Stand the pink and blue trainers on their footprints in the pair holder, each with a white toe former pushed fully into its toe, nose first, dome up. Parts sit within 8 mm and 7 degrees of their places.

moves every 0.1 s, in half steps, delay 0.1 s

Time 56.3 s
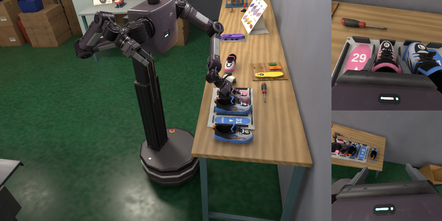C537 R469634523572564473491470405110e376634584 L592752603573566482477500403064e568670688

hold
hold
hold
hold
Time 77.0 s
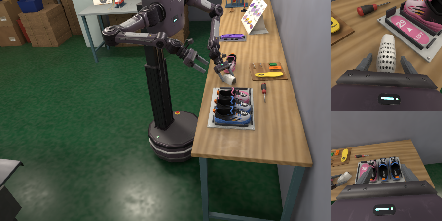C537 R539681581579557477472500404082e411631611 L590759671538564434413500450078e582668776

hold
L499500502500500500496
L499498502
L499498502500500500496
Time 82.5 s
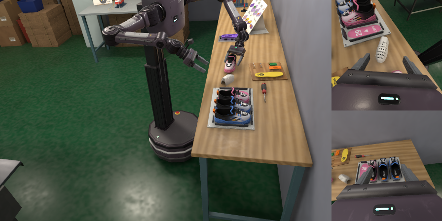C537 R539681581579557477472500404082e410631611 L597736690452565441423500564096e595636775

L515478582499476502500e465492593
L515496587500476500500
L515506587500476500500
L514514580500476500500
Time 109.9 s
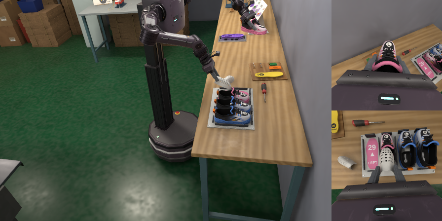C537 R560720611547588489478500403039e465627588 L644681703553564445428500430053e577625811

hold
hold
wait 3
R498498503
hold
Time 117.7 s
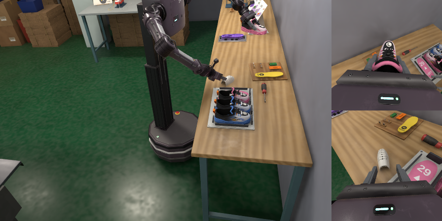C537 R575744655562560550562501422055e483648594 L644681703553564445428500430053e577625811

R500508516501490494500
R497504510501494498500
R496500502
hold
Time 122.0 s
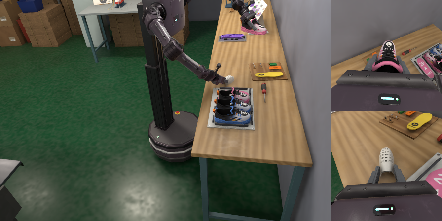C537 R581756663560558554567500426039e493659602 L644681703553564445428500430053e577625811

R498462499
R495448497
R491436483499504502500
R487430467500508504500
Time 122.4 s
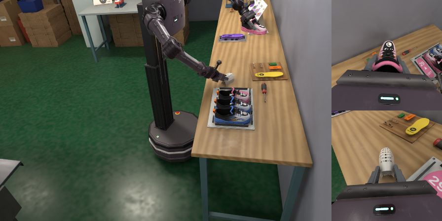C537 R581749663560559554567500426039e491654599 L644681703553564445428500430053e577625811

R481430448497514505500
R477430432496518507500
R474430421495520509500e443440475
R472432415495522509500
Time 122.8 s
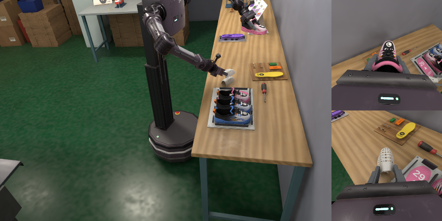C537 R578734652563562546559501419039e481643592 L644681703553564445428500430053e577625811

R471438414495524509500
R468446410494524510500
R468456406496526511500
R467464401498528512500
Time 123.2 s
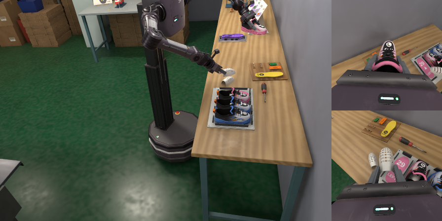C537 R572720632565569532544501410039e465632588 L644681703553564445428500430053e577625811

R464470397497528514500
R463474396495528513500e461480503
R463480396497528514500e468482503
R463484396497528514500e475488504
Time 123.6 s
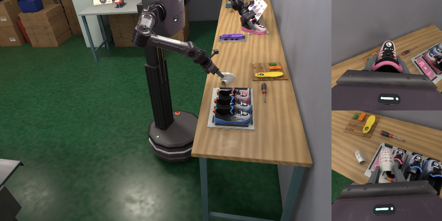C537 R565713610563576516523501403039e453627589 L644681703553564445428500430053e577625811

R462494398498528512500e484496504
R463506399499528513500e494496503
R461522399499528513500e504498500
R462528400499528513500
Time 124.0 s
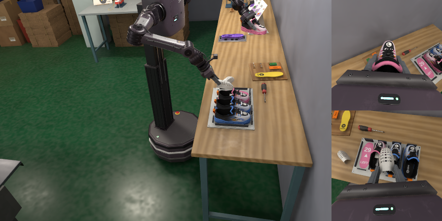C537 R557712586557582502502501400039e448626590 L644681703553564445428500430053e577625811

R465528411500526512500
R471526426500522512500
R479518449501516507500
R487510470500510504500
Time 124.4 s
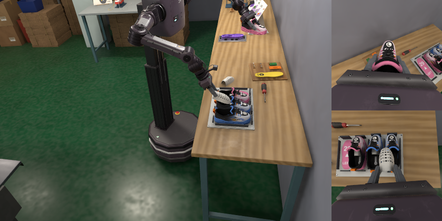C537 R550719566549587492483501402039e450626589 L644681703553564445428500430053e577625811

R494502487
R497498498
hold
hold
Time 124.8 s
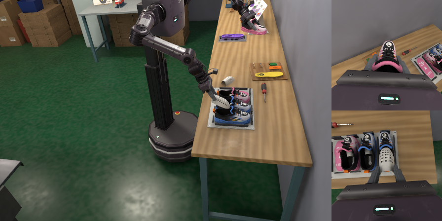C537 R549720562547588490478501402039e451626589 L644681703553564445428500430053e577625811

hold
hold
R500498504
hold
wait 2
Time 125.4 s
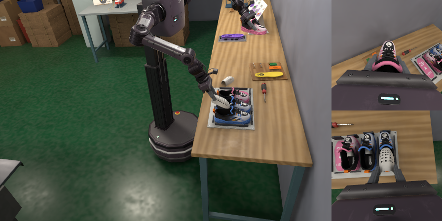C537 R549720562547588490478501402039e451626589 L644681703553564445428500430053e577625811

R503506502
R509518500499500502500
R514534499498502503500
R520546498
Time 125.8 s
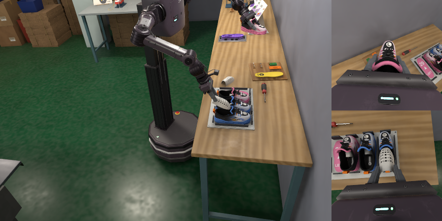C537 R551723562546588490478500402039e453627589 L644681703553564445428500430053e577625811

R524548495
R524546495498502496500
R524542495496502491500
R524536495496500486500
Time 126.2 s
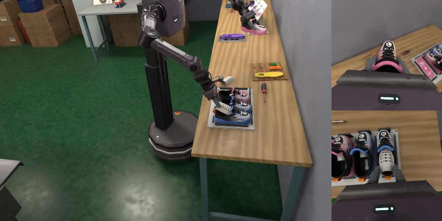C537 R556734561546588488477499403039e462631588 L644681703553565445428500430053e577625811

R524530495496500484500
R521526496495500481500e520522502
R518522497496500479500
R515518497497500482500
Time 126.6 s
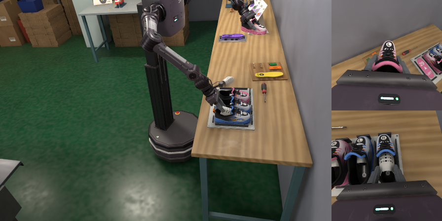C537 R562741560557581486477499403039e466636589 L644681703553564445428500430053e577625811

R510512499496500486500
R507506499496500491510
R502502501499500495505
hold
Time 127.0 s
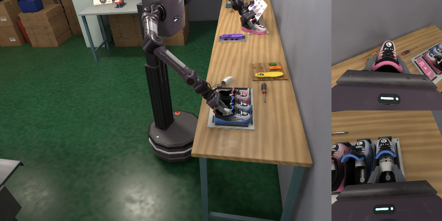C537 R564744559564575484477499403039e467639589 L644681703553564445428500430053e577625811

hold
hold
hold
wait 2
R497494501501500503500
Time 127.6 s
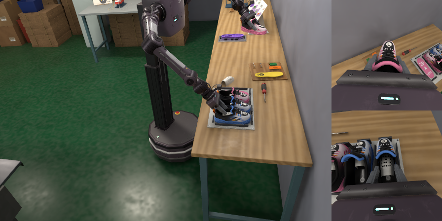C537 R564744559565575484477500403044e466640589 L644681703553564445428500430053e577625811

R495490501501500507462
R488488505504500514500
R480490507506498522500
R475494507507498527500
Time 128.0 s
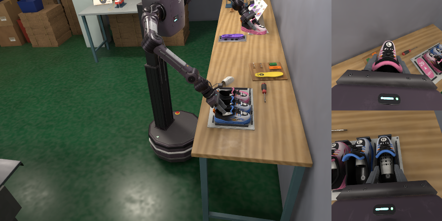C537 R562743559559580486477500403044e467638589 L644681703553564445428500430053e577625811

R475500507508498530500
R475506507508500530500
R478512506506500529500
R482520503504500521500
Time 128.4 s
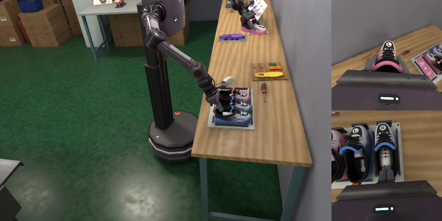C537 R557743560540591491478500402002e472634589 L644681703553564445428500430053e577625811

R489524503504500514500
R496526502
R506522501
R515512497498500496500
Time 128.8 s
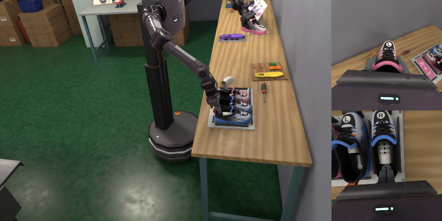C537 R556749561531595493478500402002e478636590 L644681703553564445428500430053e577625811

R524504495497500494500
R526500494498500492500
R526498494499500490500
R524498495498500492500
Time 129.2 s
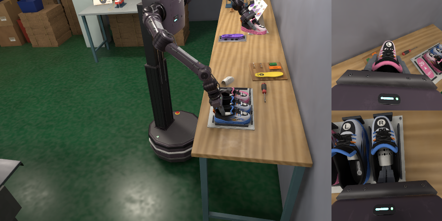C537 R562750560536593492478500402002e482639591 L644681703553564445428500430053e577625811

R522498494498500492500
R518498497
R510498499498500496500
hold
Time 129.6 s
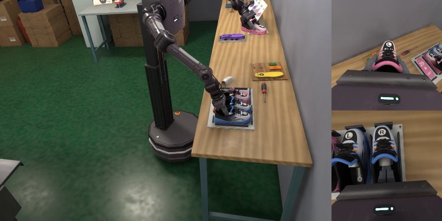C537 R566750558540591491478500402002e484641592 L644681703553564445428500430053e577625811

hold
hold
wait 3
R496498500
hold
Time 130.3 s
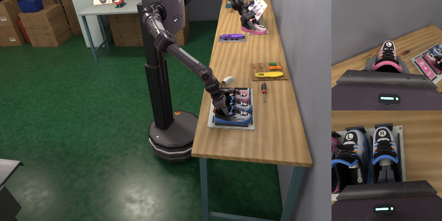C537 R567750558541591490478499402002e484641592 L644681703553564445428500430053e577625811

hold
hold
R496494502
R493486505501500498500
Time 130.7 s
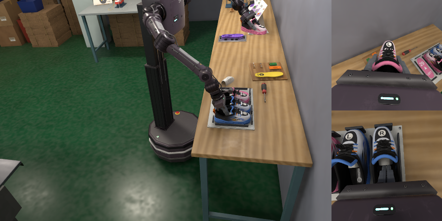C537 R566750558541591490478499402002e483641592 L644681703553564445428500430053e577625811

R487474506
R483462506
R474444508
R469434514501498498540
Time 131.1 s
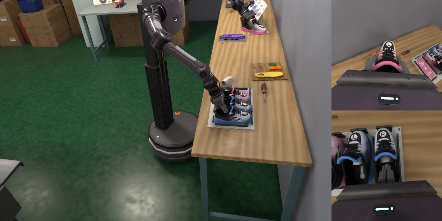C537 R564744559541591491478500402002e479637590 L644681703553564445428500430053e577625811

R476432530500492496540
R485438551501488494540
R500454573500480491540e467478497
R512470592499474486537
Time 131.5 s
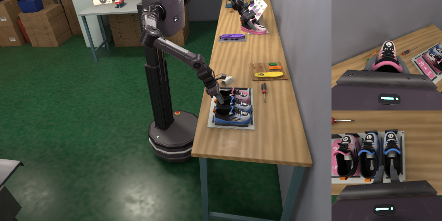C537 R559730567546589494485501401025e466630588 L644681703553564445428500430053e577625811

R519482603498470483500
R521488609500470484500
R523496610503470483500
R523506610503468483500
